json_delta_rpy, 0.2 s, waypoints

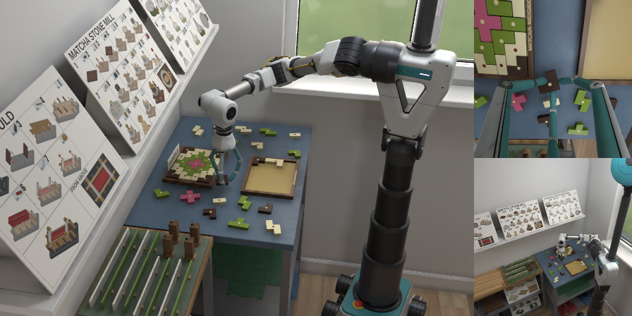R 234 -575 932, 1 0 -100, 22 98 0, 27, tips 0 -21 199, 17 10 198, -17 10 199. Base. Camera 1787 285 2198, -74 -39 -55, -46 89 0

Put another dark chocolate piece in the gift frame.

{"arm": {"position": {"x": -81.5, "y": 47.8, "z": 0.8}, "rotation": {"roll": 0.1, "pitch": 0.0, "yaw": 22.5}, "grip": 0.07, "thumb": {"thumb_x": 0.0, "thumb_y": 2.6, "thumb_z": -0.6}, "index": {"index_x": -2.3, "index_y": -1.5, "index_z": -0.7}, "middle": {"middle_x": 2.4, "middle_y": -2.7, "middle_z": -0.9}}, "base": {"forward": -0.1, "left": -0.1, "turn_left": 0.0}}
